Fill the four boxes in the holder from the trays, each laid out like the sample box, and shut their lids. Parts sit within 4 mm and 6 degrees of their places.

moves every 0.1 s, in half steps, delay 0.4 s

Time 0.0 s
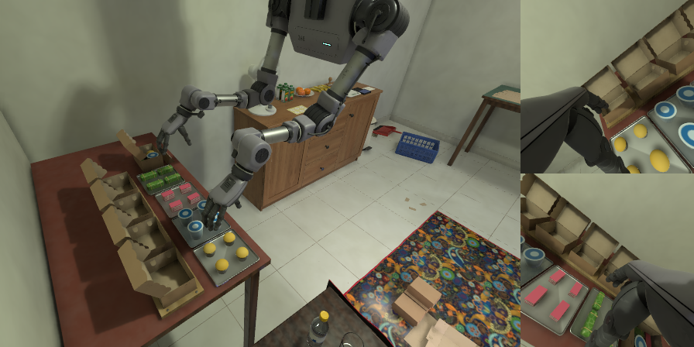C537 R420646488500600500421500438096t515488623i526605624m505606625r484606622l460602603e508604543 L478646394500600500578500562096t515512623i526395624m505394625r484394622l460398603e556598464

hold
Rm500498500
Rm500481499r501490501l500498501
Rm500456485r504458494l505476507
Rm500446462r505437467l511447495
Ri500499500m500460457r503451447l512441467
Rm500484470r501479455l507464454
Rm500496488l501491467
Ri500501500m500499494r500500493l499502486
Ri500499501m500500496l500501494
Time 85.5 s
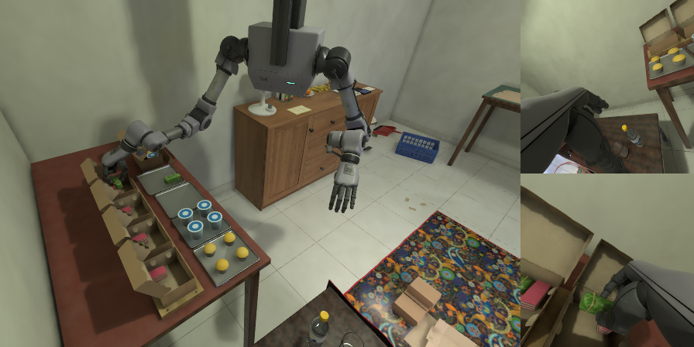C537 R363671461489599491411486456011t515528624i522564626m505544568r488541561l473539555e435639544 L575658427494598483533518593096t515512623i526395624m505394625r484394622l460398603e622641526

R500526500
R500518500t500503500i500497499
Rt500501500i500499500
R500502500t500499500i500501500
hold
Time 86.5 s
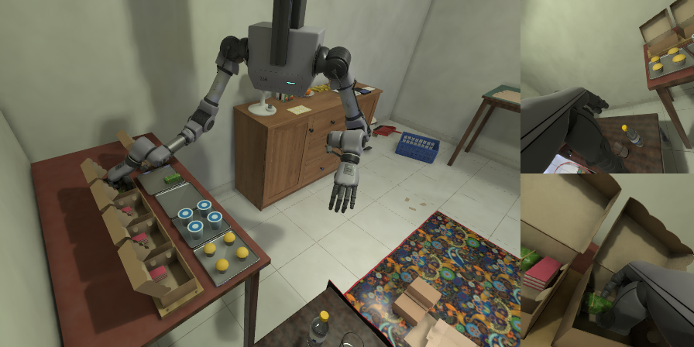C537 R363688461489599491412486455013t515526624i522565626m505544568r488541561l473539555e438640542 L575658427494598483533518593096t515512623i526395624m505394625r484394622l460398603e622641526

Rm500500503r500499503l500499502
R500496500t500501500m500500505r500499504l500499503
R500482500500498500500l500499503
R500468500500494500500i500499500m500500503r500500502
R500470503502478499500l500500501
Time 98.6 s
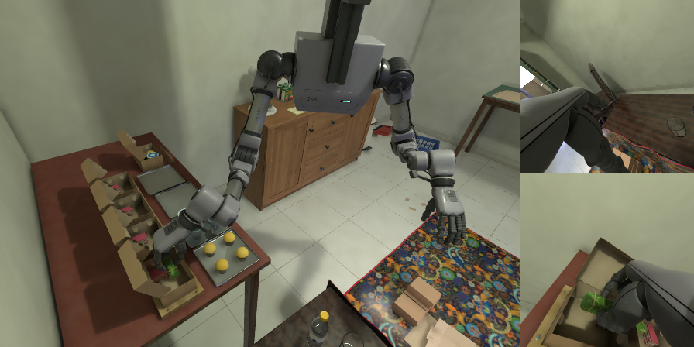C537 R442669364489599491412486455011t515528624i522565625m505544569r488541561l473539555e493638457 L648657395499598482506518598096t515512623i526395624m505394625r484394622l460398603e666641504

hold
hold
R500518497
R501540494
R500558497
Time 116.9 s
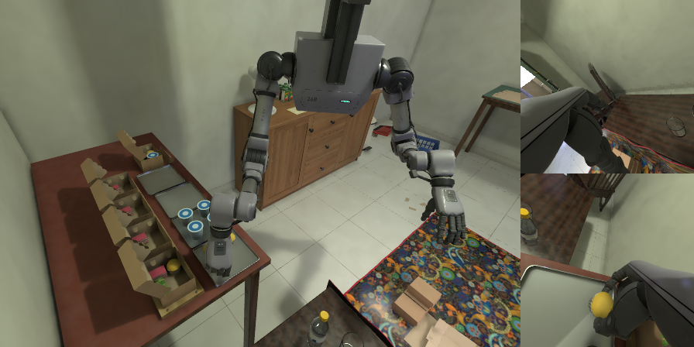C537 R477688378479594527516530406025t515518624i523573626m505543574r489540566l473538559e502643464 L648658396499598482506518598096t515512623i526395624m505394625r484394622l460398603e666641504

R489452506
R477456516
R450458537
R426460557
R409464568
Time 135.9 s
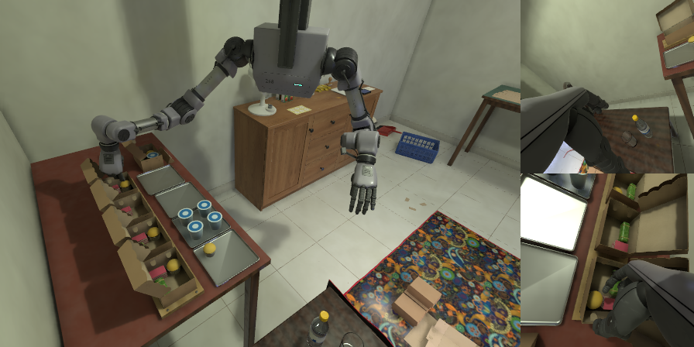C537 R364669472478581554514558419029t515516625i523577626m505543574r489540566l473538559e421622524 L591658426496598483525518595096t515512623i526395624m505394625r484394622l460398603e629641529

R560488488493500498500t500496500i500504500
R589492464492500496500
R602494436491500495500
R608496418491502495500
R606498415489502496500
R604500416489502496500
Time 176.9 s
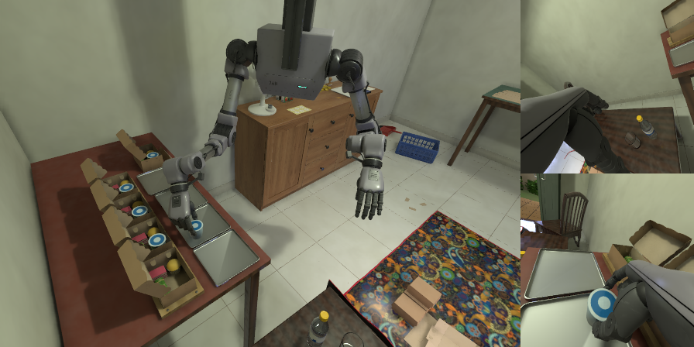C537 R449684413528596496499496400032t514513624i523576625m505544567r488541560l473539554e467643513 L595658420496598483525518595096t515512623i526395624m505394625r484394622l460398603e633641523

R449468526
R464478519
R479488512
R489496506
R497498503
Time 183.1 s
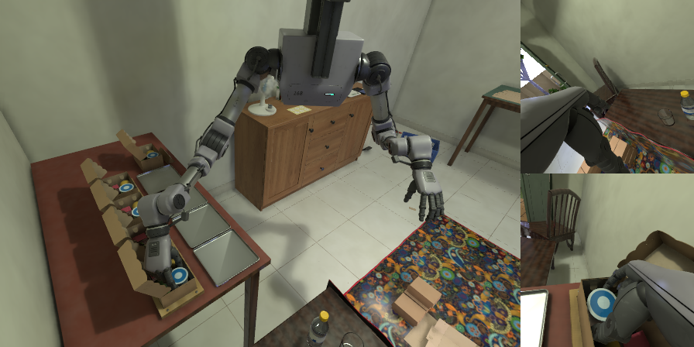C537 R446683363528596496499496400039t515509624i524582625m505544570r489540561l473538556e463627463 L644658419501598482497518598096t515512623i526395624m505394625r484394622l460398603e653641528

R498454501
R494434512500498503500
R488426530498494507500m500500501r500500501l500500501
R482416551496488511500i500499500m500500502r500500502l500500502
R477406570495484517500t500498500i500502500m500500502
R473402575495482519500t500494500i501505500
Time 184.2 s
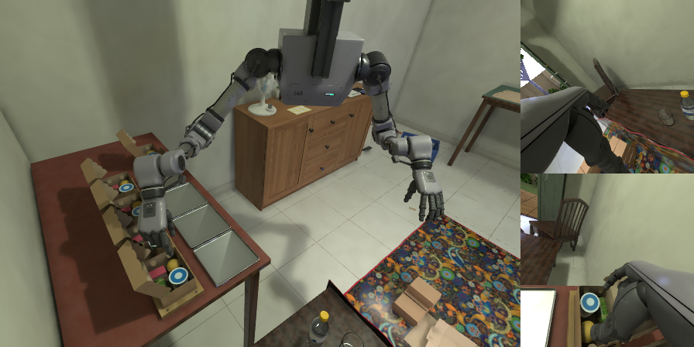C537 R441656377516599494510492401043t515507624i524586626m505544573r489540565l473538559e446625482 L644658419500598482497518598096t515512623i526395624m505394625r484394622l460398603e653641528

R403498427494482521500
R406512425494482521500
R420534433495482522500
R439554447495482522500
R462572466495484522500
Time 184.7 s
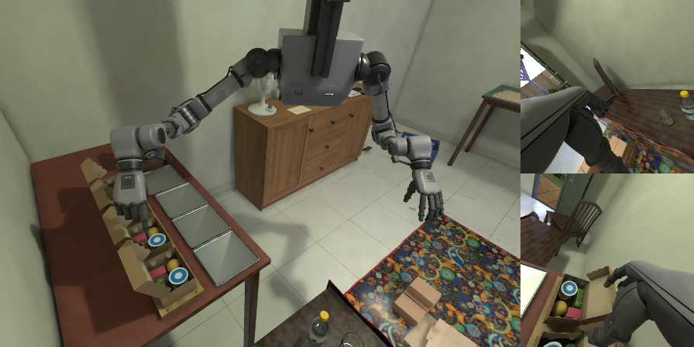C537 R422640379497600490530492405050t515502624i524591626m505543574r489540566l473538560e435613482 L644658419500598482497518598096t515512623i526395624m505394625r484394622l460398603e652641528

R483578483495486519500
R495572494497490515500
R499548498498494510500
R500524500
R500510500
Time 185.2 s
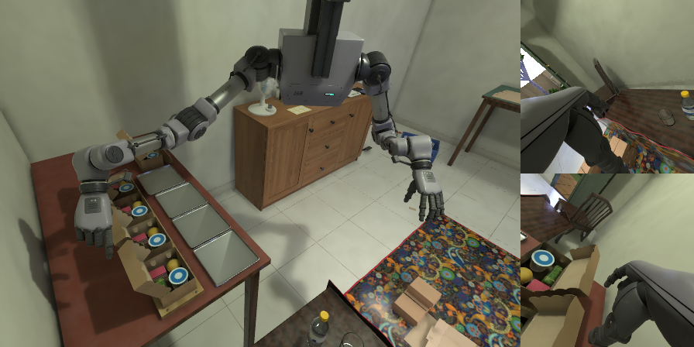C537 R403649363482597484546493411050t515502624i524591626m505543574r489540566l473538560e446603456 L644657419501598482497518598096t515512623i526395624m505394625r484394622l460398603e652641528

hold
hold
hold
hold
hold
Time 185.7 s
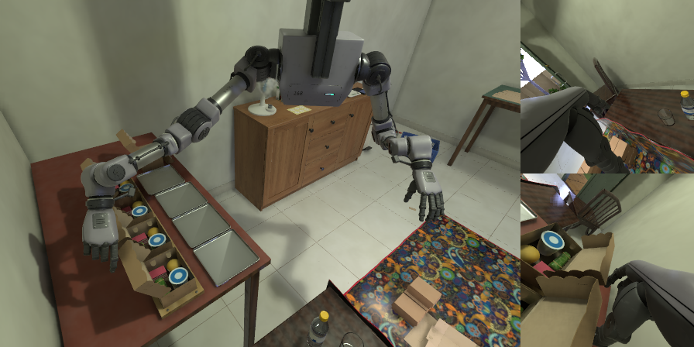C537 R402660363476595481551495414050t515502624i524591626m505543574r489540566l473538560e449603453 L644658419500598482497518598096t515512623i526395624m505394625r484394622l460398603e652641528

R498500501
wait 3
R508494507
R517486515
R527482524
R537478530
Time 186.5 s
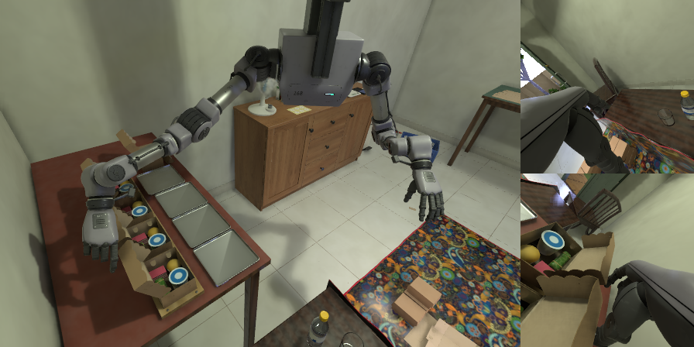C537 R402660363476595481551495414050t515502624i524591626m505543574r489540566l473538560e449603453 L644658419501598482497518598096t515512623i526395624m505394625r484394622l460398603e653641528

R541480531
R542482533
R543488534
R543494534500498500500
R543504534
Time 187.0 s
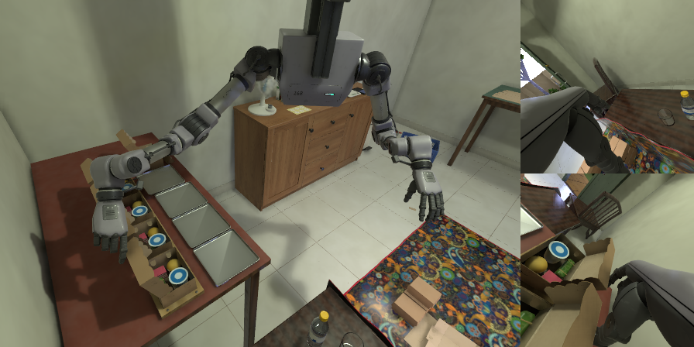C537 R408656368476595481551496414050t515502624i524591626m505543574r489540566l473538560e446613465 L644658419500598482497518598096t515512623i526395624m505394625r484394622l460398603e653641528

R543510534
R542516533
R541524531
R537530530
R534536526
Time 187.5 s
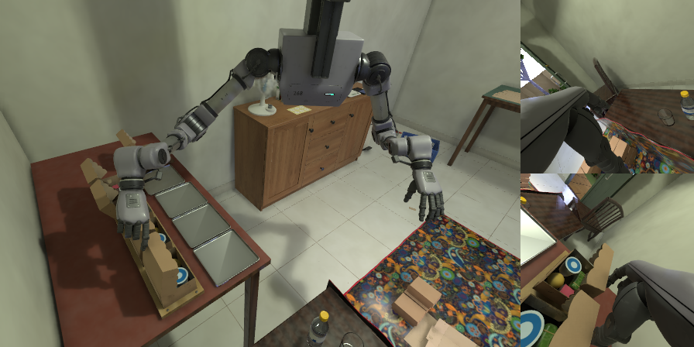C537 R420655377475595481551496414050t515502624i524591626m505543574r489540566l473538560e441619481 L644658419500598482497518598096t515512623i526395624m505394625r484394622l460398603e653641528

R529540523
R524544520
R520542515
R514540511
R509532508
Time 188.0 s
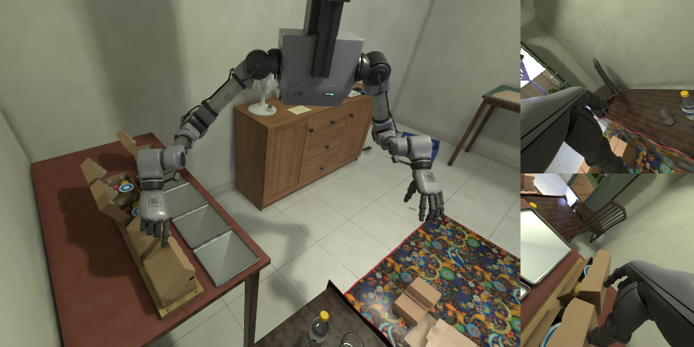C537 R430662385475595481551496414050t515502624i524591626m505543574r489540566l473538560e440623493 L644658419500598482497518598096t515512623i526395624m505394625r484394622l460398603e653641528

R505526503
R503520503
R501514502
R501508502
hold
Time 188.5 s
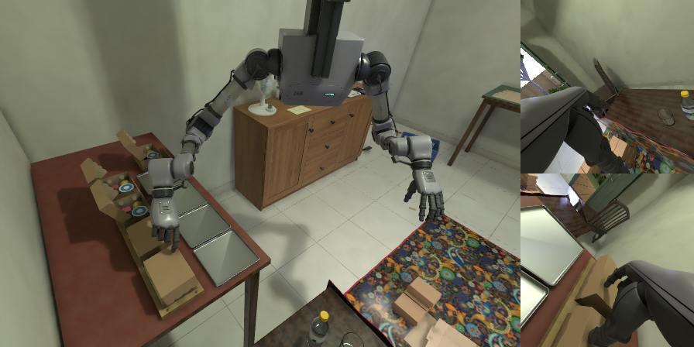C537 R434672388476595481551496414050t515502624i524591626m505543574r489540566l473538560e444628497 L645658419501598482497518598096t515512623i526395624m505394625r484394622l460398603e653641528

R500502500
hold
R500502500
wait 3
Rt501500500
hold
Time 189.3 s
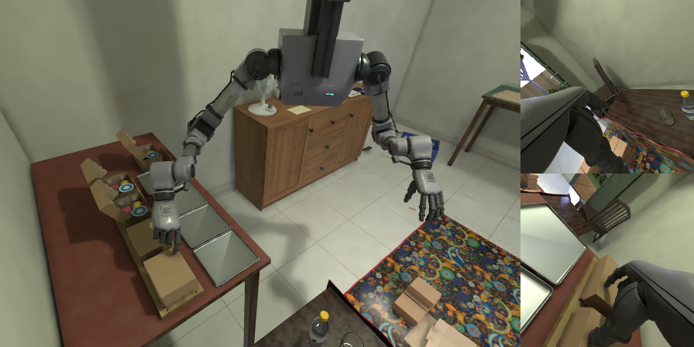C537 R434675388476595481552496414051t515502624i525591626m505543574r489540566l473538560e445630497 L644658419500598482497518598096t515512623i526395624m505394625r484394622l460398603e652641528

hold
hold
hold
hold
Ri500501500
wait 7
Rt502501500
hold
hold
Ri500499500
hold
hold
hold
hold
Rt501501501
hold
hold
hold
hold
Rt501500500
hold
hold
Rt501500499
hold
hold
hold
hold
R499478498
R491456495
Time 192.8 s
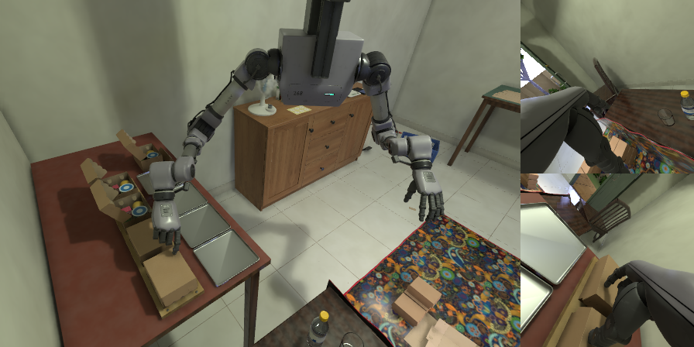C537 R434675388476595481552496414051t515502624i524591626m505543574r489540566l473538560e445630497 L644658419500598482497518598096t515512623i526395624m505394625r484394622l460398603e653641528

R465444482500498500500
R436444469500496500500t499500500
R418442458500494500500
R410440455500494500500
R405438453500494500500
R407440454500494500500
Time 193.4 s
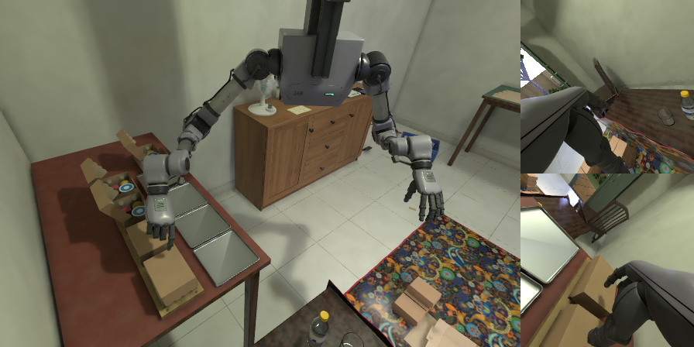C537 R429666386476595481552496415051t516502624i524591626m505543574r489540566l473538560e442626495 L645658419500598482497518598096t515512623i526395624m505394625r484394622l460398603e653641528

R423450462500496500500
R442464472498496501500
R459476481
R474484487
R488492494501500502500
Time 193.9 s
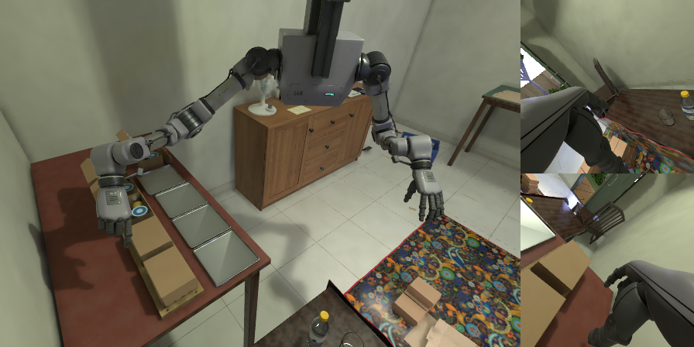C537 R405650374478595479557495418051t515502624i524591626m505543574r489540566l473538560e438613476 L644658419501598482497518598096t515512623i526395624m505394625r484394622l460398603e653641528

hold
R500500500
hold
B499499500
B494495498
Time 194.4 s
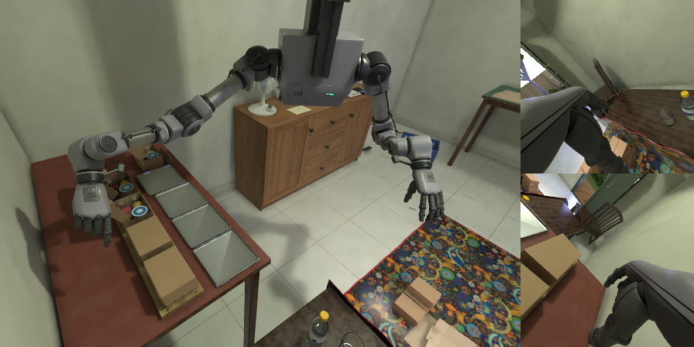C537 R397645371478595479559495419051t515502624i524591626m505543574r489540566l473538560e440604463 L644658419501598482497518598096t515512623i526395624m505394625r484394622l460398603e652641528

B485488495
B474479492
B464471489
B457465487
B452461486
B451461486
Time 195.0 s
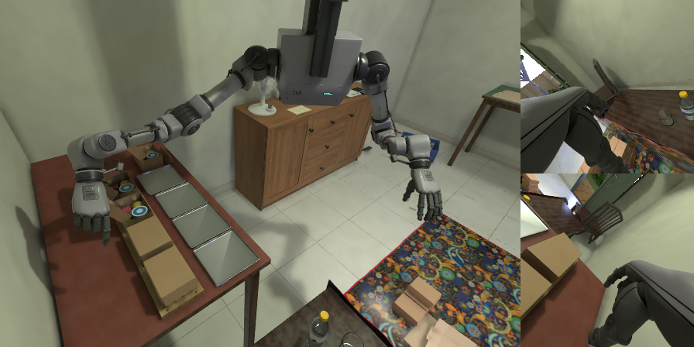C537 R395645374477595479558495419051t515502624i524591626m505543574r489540566l473538560e438604466 L642657420501598482498518598096t515512623i526395624m505394625r484394622l460398603e650641530

B453462486
B456465486
B463470488
B472477491
B482485495
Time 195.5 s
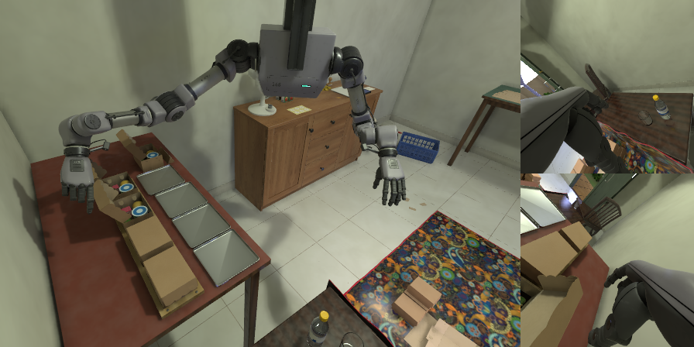C537 R369645405476595480554496416051t515502624i524591626m505543574r489540566l473538560e417604494 L618658440499598482503518598096t515512623i526395624m505394625r484394622l460398603e632641548

B492494498
hold
hold
hold
hold
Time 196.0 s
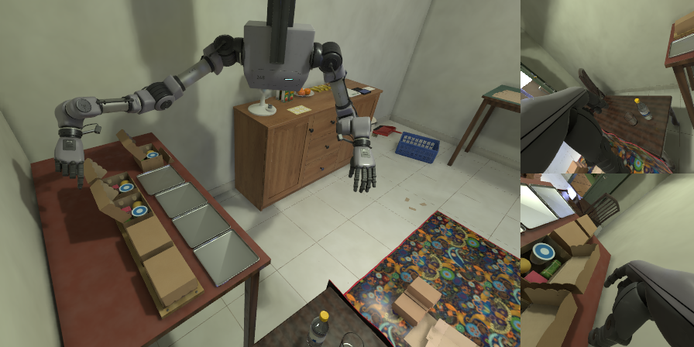C537 R349645430476595481551496414051t515502624i524591626m505543574r489540566l473538560e401604517 L600658455499598482506518598096t515512623i526395624m505394625r484394622l460398603e618641563

hold
hold
R513494510
R526488520
R537486527
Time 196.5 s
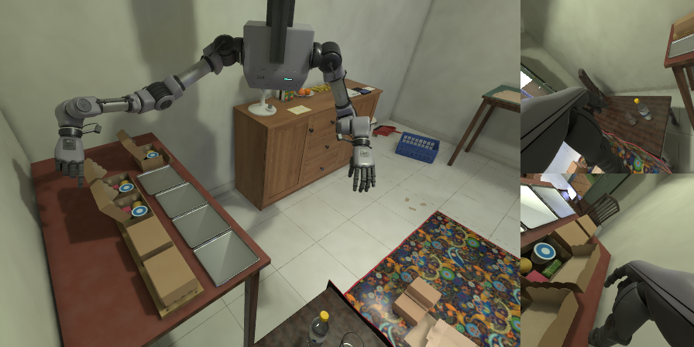C537 R350645430476595481551496414051t515502624i524591626m505543574r489540566l473538560e401604518 L600658455499598482506518598096t515512623i526395624m505394625r484394622l460398603e618641563

R532484520
R507486502
R481496482
R466524471
R466556471
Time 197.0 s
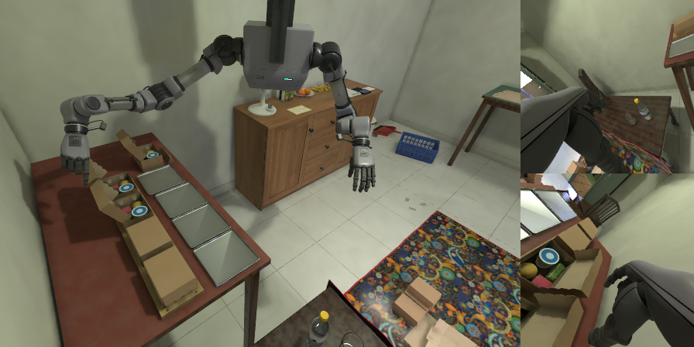C537 R354643433475595481551496414051t515502624i524591626m505543574r489540566l473538560e398608527 L600658455499598482506518598096t515512623i526395624m505394625r484394622l460398603e618641563

R481576482
R494578492501498502500
R500562500
R500536500
R500518500
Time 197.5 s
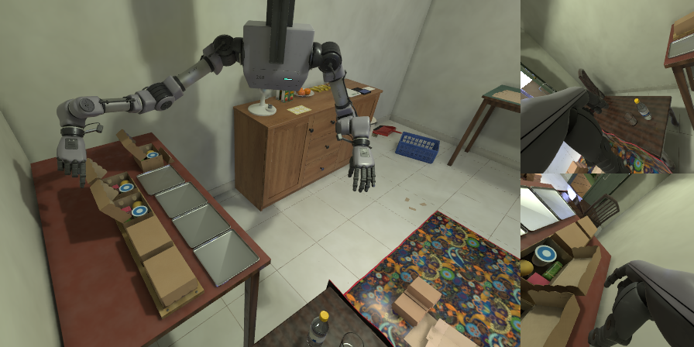C537 R350647430476595481551495414051t515502624i524591626m505543574r489540566l473538560e401604518 L600658455499598482506518598096t515512623i526395624m505394625r484394622l460398603e618641563

hold
hold
hold
hold
hold
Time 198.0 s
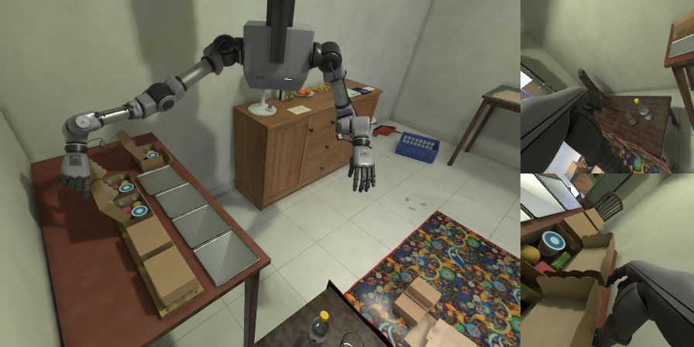C537 R350660429476595481551496414051t515502624i524591626m505543574r489540566l473538560e405602511 L600658455499598482506518598096t515512623i526395624m505394625r484394622l460398603e618641563

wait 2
R507494505
R516486513
R527482524
R537478530499500498500
R541478531
R542482533
R543488534
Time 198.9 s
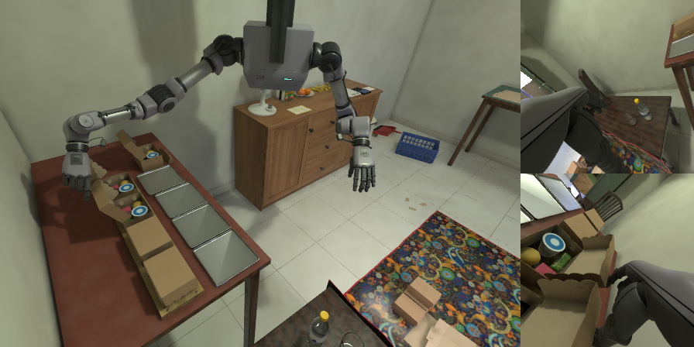C537 R351659430475595481551496414051t515502624i524591626m505543574r489540566l473538560e404606516 L600658455499598482506518598096t515512623i526395624m505394625r484394622l460398603e618641563

R543496534
R543504534
R543510534
R542516533
R539522530
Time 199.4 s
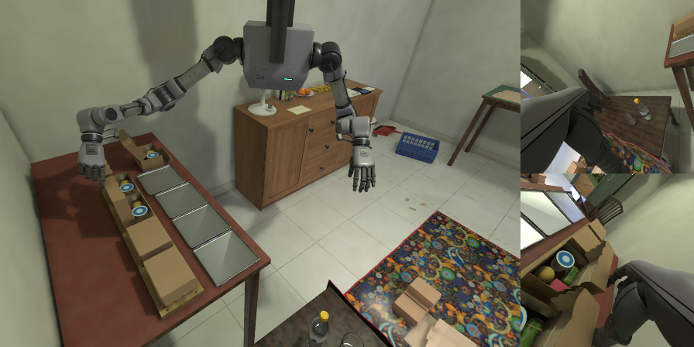C537 R362654438475595481551496414051t515502624i524591626m505543574r489540566l473538560e397613538 L600658455499598482506518598096t515512623i526395624m505394625r484394622l460398603e618641563

R537530530
R534536526
R529540523
R524542520
R518542516
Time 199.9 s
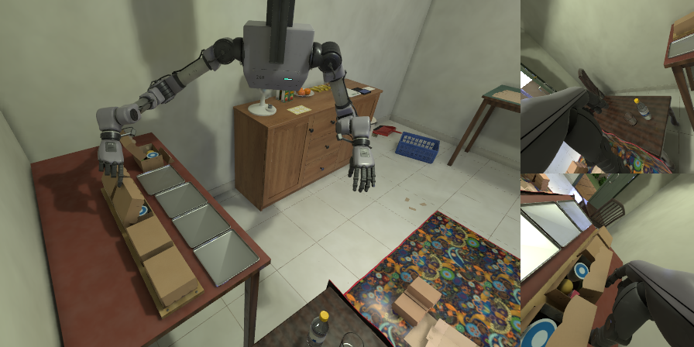C537 R373657447476595481551496414051t515502624i524591626m505543574r489540566l473538560e393611554 L600658455499598482506518598096t515512623i526395624m505394625r484394622l460398603e618641563

R514540511
R511534507
R507526505
R503520503
R501516502
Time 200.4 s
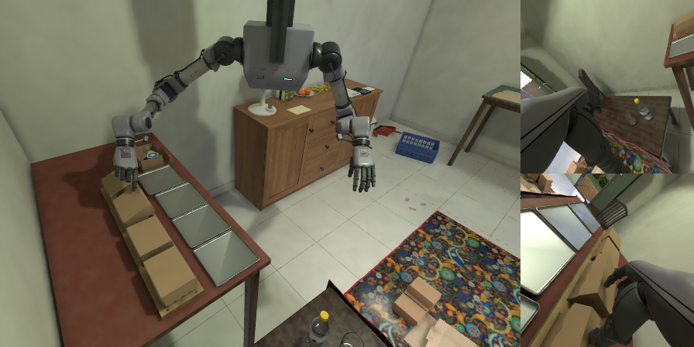C537 R380668453476595481551496414051t515502624i524591626m505543574r489540566l473538560e395614561 L600658455499598482506518598096t515512623i526395624m505394625r484394622l460398603e618641563

hold
hold
Rt500501501
hold
hold
